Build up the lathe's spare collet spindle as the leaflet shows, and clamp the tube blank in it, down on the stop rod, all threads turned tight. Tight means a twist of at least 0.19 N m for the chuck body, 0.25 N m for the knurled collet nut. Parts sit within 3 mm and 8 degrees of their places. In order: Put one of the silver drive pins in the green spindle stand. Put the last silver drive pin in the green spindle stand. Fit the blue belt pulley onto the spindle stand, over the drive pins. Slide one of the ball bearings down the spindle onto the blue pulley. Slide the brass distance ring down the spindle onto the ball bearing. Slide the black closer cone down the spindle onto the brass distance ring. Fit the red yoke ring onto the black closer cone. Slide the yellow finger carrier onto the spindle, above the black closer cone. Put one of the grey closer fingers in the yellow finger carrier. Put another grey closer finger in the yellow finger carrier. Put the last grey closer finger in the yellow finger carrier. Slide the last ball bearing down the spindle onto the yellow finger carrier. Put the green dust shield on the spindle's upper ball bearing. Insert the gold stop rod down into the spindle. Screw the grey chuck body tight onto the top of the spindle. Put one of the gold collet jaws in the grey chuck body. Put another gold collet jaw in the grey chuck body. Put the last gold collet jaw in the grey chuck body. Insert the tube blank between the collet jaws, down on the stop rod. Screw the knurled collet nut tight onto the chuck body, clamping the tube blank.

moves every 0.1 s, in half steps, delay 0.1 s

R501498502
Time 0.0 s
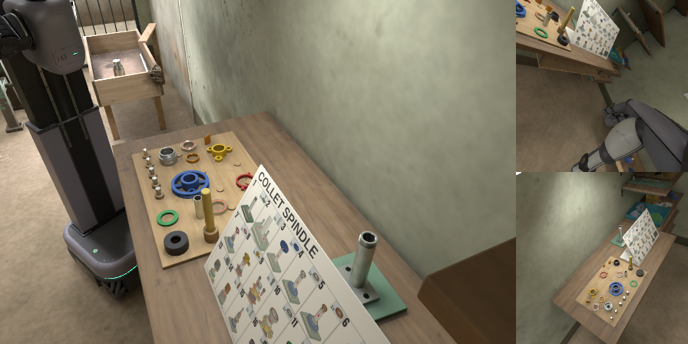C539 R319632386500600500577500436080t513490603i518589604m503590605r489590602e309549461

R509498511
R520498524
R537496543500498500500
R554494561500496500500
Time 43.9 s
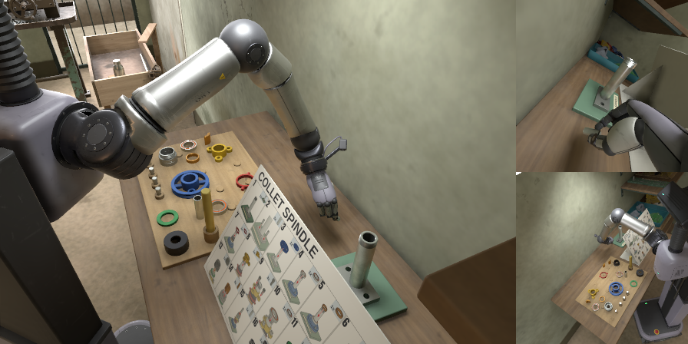C539 R543662408526597502511499401001t513530604i513551605m506536558r491534551e491559412

R514498448485448550500e528500435
R514500448483446549500e526508445
R515500450478446549500
R515502450475446546500
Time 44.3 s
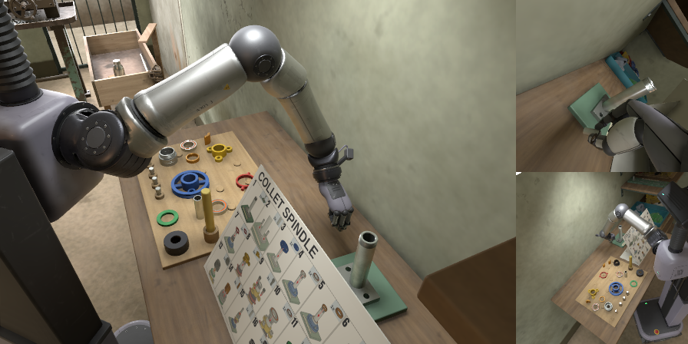C539 R544662400497600498540499408001t513530604i513551605m506536558r491535552e495558400

R513504450471448543500
R511506451468448541500
R510506454465448540500
R510508454462446537500
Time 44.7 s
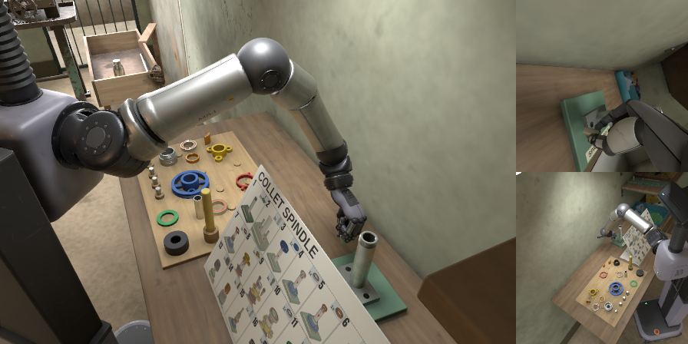C539 R546663391476595478565499424001t513530604i513551605m506536558r491535552e499561395

R509510457460448533500
R507512462462452528500
R504514470464458523500
R502514475472468515500
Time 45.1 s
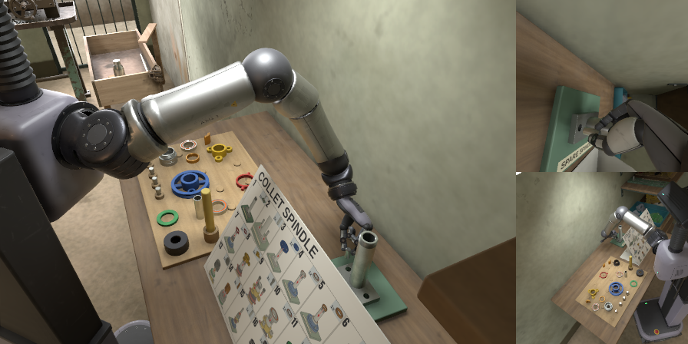C539 R547664383470582451584499446001t513530604i513551605m506536558r491535552e500566397

R501514482481478511500
R500510489
hold
hold
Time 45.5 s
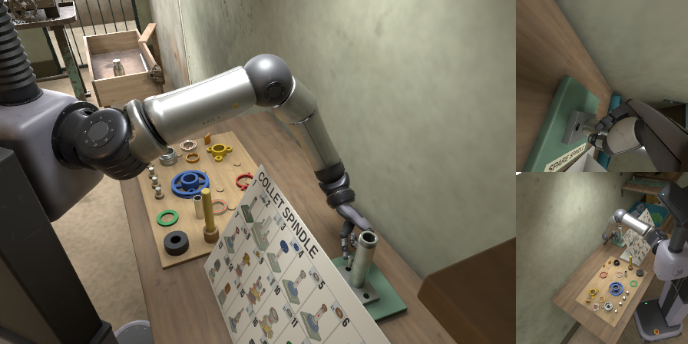C539 R548666380472574439590499457001t513530604i513551605m506536558r491535552e500570400

hold
R498506501499500498500
R501512502499498498500
R501516502
R501516502
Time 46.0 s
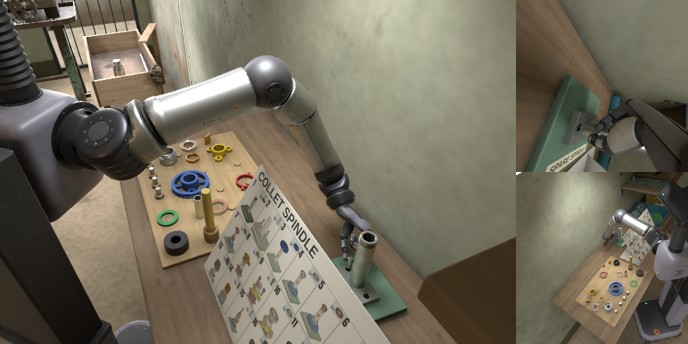C539 R548667380472574438590498457001t513530604i513551605m506536558r491535552e501571400

R498514501
R498512501
R498508501
R497504499
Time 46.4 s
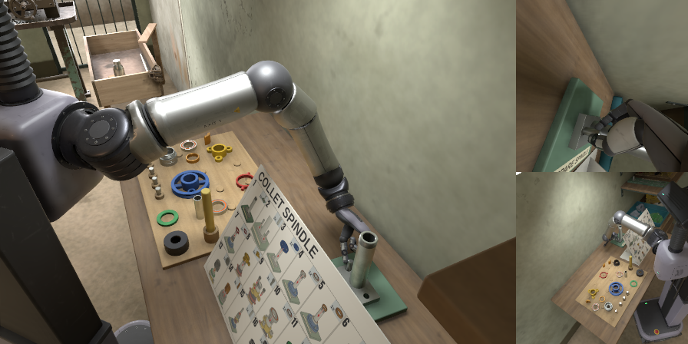C539 R548670380473574438591498458001t513530604i513551605m506536558r491535552e501574401

hold
hold
hold
R498502501t501504499i500496499
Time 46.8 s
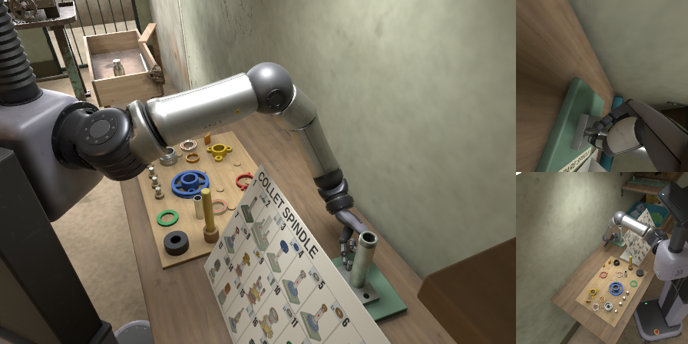C539 R548671380473574438591498458001t513530604i513551605m506536558r491535552e501574401

R498508501
R498510501r500500499
R498510501
hold
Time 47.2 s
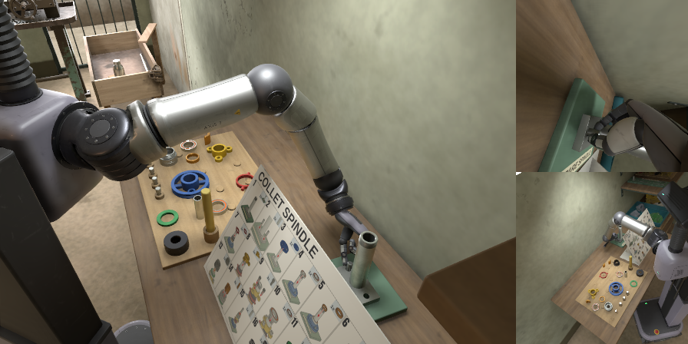C539 R548672380473574438591498458001t513530604i513551605m506536558r491535552e501575401

hold
hold
hold
Rt500502500i500499500
R497496499t501500500i500501500
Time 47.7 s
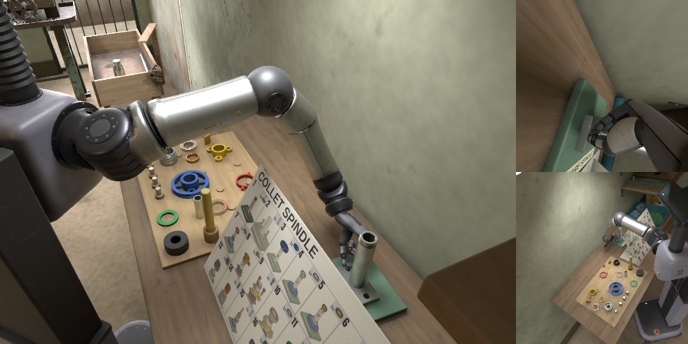C539 R548673380473574438591498458001t513530604i513550605m506536558r491534551e501576401

R497494499t500498500i500502500
R497490499t500497500i500503500
R498482501t500496500i500504500e497490503
R498472501t500491500i500507500m500500501r500500501e495480502
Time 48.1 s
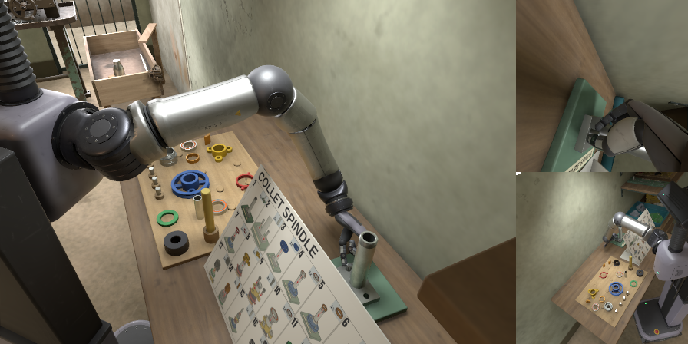C539 R548672380473574438591498458003t513529604i513552605m506537558r491534551e501575401

R495454513504492498500t500492500m500500502r500499503
R491436528507482497500m500499503r500499504
R482420558514464496500m499500503
R473412582517450494500t500498500r500500502
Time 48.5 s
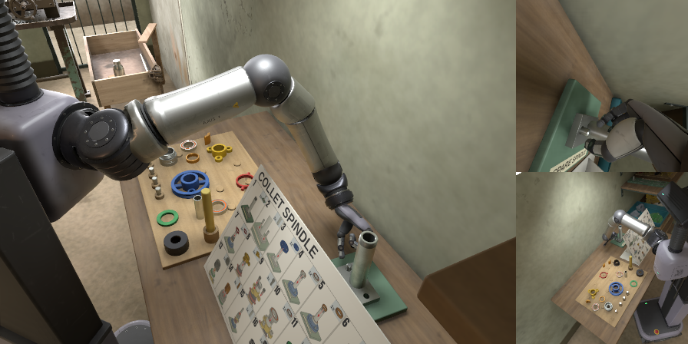C539 R548666382476575438592498461014t513520604i513559605m506536560r491534553e499569402

R463414600522442495500i500501500m500501502
R457418609523440497500
R449428612524438500500m500500501
R446434614523438503500
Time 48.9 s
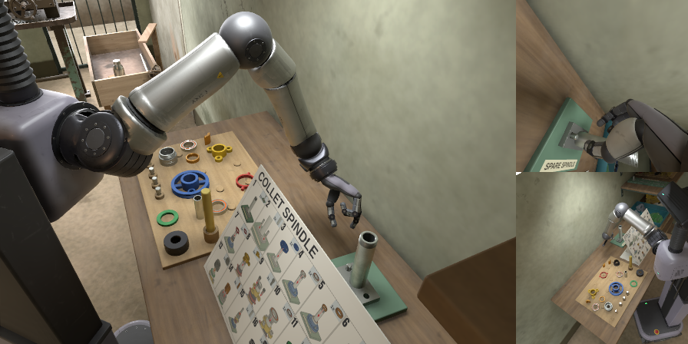C539 R544653397496582443599498490017t513519604i513560605m505537562r491534555e490552403

R439440615524438505500
R436444616524438505500
R429450615523436507500
R425454612524436509500
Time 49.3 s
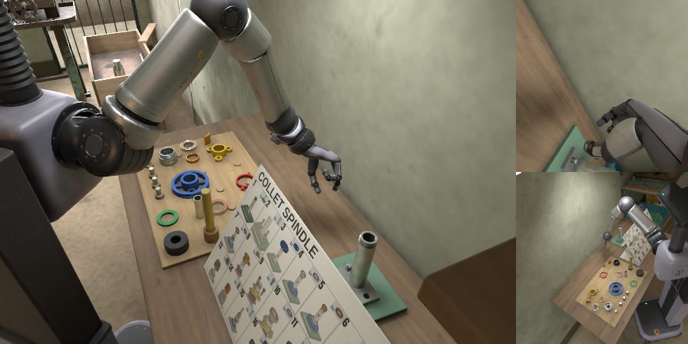C539 R536643416512589456597499525017t513519604i513560605m505536562r491534555e481540401

R420460610523434512500
R415466608522434514500e489476455
R409470606521434517500e496486458
R407474605520434520500e503494463
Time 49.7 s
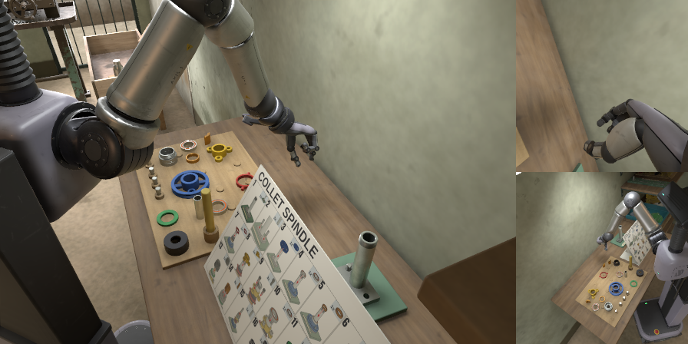C539 R524637435520594473582499558017t513519604i513560605m505536562r491534555e476533395

R402480600518434520500e507500473
R399484598516432521500e511504484
R395490593512432523500e512508497
R390494588511432526500e514512511
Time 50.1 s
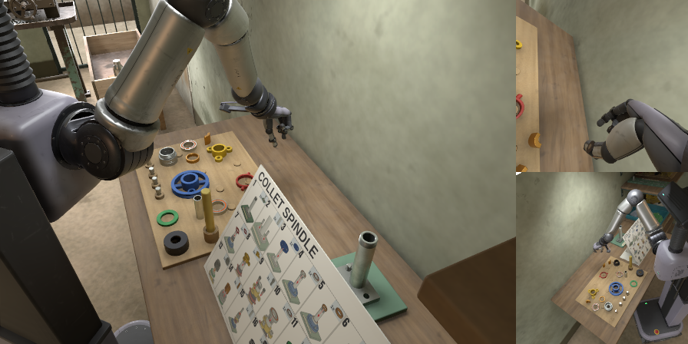C539 R509634452517598490555499583017t513519604i513560605m505536562r491534555e476533391

R386500584510432526500
R383504581508432527500
R380510575505434526500
R378516570502434525500
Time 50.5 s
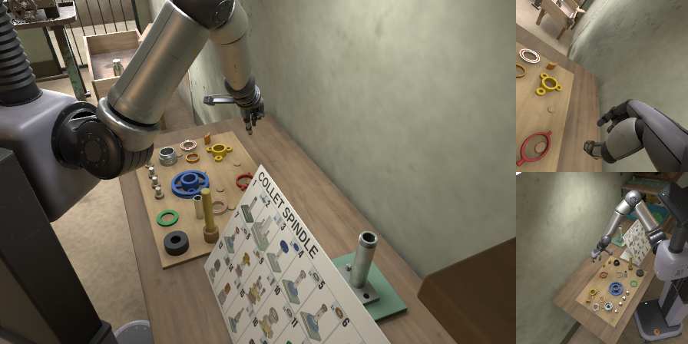C539 R490633466505600499520500598017t513519604i513560605m505536562r491534555e477534394

R375520564499434527500
R373526559496434526500
R371530553494436527500
R369534550494438525500e478544593
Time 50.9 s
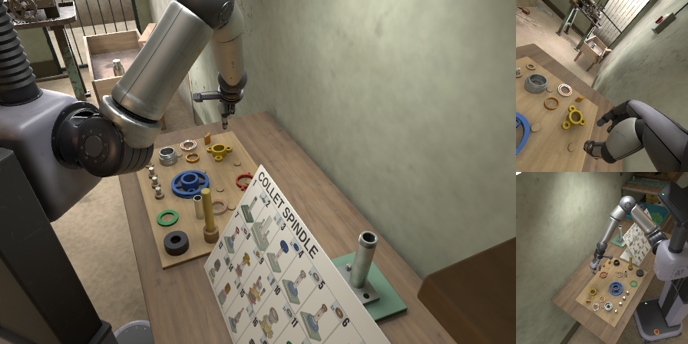C539 R470636477491600498483500599017t513519604i513560605m505536562r491534555e476538405

R366538544491440524500
R366542538490440522500
R363546532487440521500
R365550527487440519500
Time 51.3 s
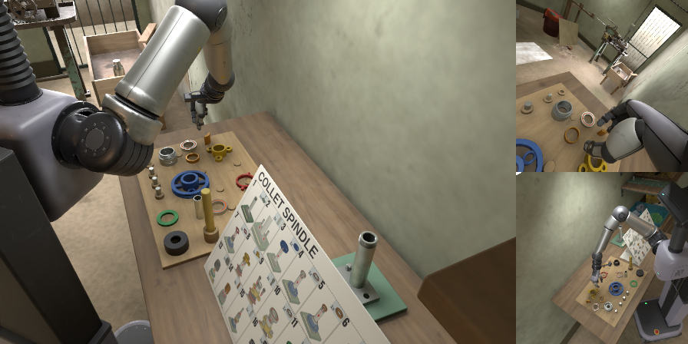C539 R449642484480597488450500587017t513519604i513560605m505536562r491534555e472545421

R365554521486440517500
R369558515485442515500e431584586
R381558507486450513500e430580573
R396556503487460510500
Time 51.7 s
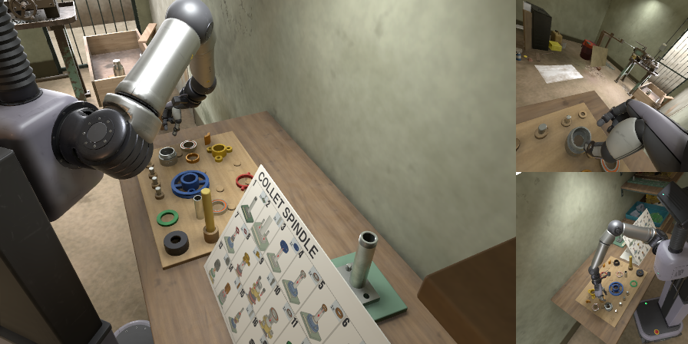C539 R428650488477594473424500565017t513519604i513560605m505536562r491534555e463557436

R425548498492474508500
R449538499
R472524497
hold
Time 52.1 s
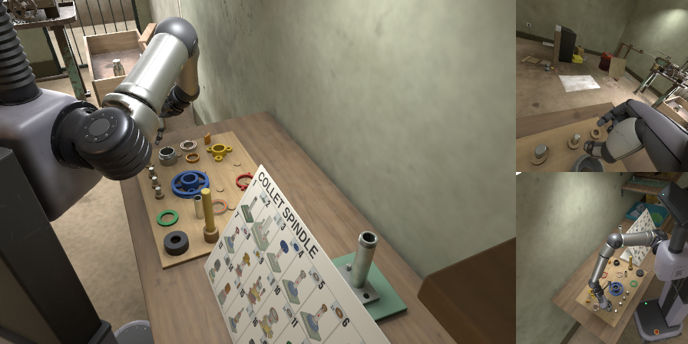C539 R414659488478591464414500550017t513519604i513560605m505536562r491534555e454567444

hold
hold
hold
R490522483499500498500
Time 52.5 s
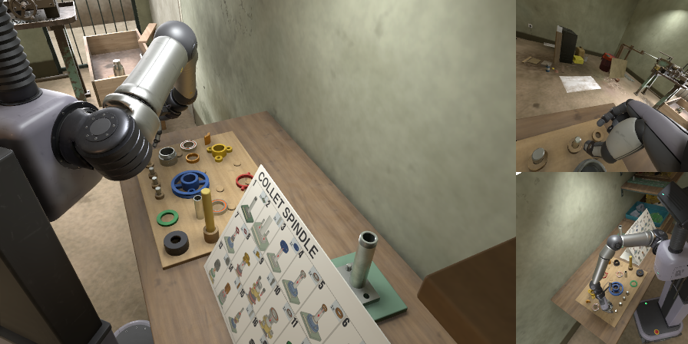C539 R412660488478591464413499550017t513519604i513560605m505536562r491534555e454569444

R484546468
R484560468
R488558479
R494546492
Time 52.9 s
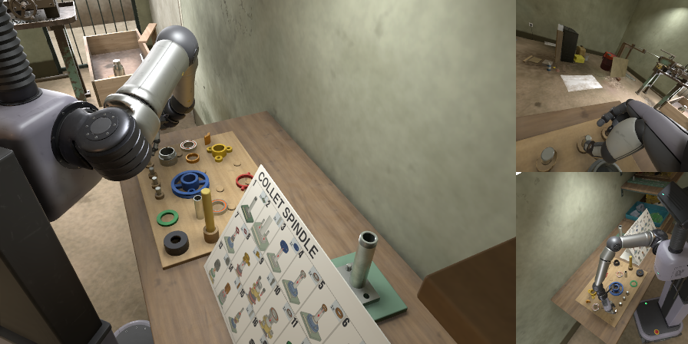C539 R410667484479590463413500550017t513519604i513560605m505536562r491534555e454571445

R498534496
R499520498
R499510498
hold
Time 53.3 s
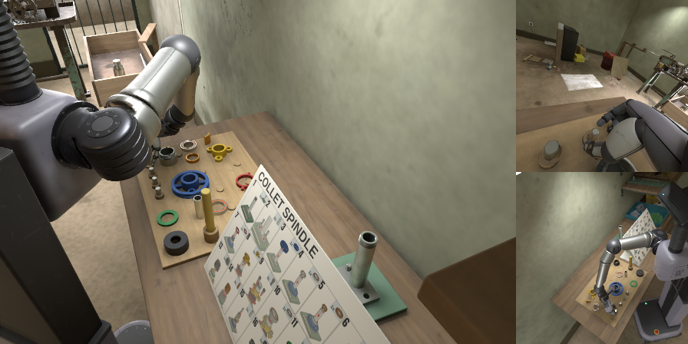C539 R410673483479590463413500550017t513519604i513560605m505536562r491534555e454576446

hold
hold
Rt500505500i500496500
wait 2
Rt500504500i500496500
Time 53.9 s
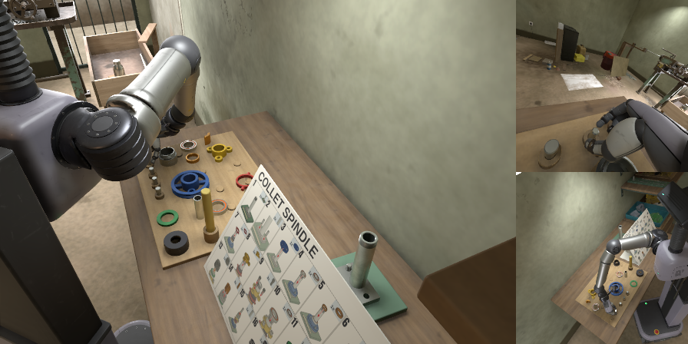C539 R410673483479591463413500550012t513522604i513557605m505536562r491534555e454577446

Rt500504500i500496500
Ri500496500
Rt500504500i500496500
Rt500504500i500496500
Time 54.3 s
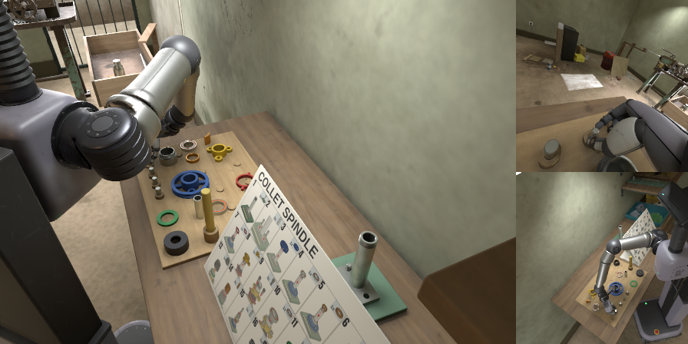C539 R410673483479591463413500550006t513526604i513553605m505536562r491534555e454577446

Rt499504500i500496500
Rt499504500i500495500
Rt500502499i500497499
Rt501507497i501493497m500500498r500500499
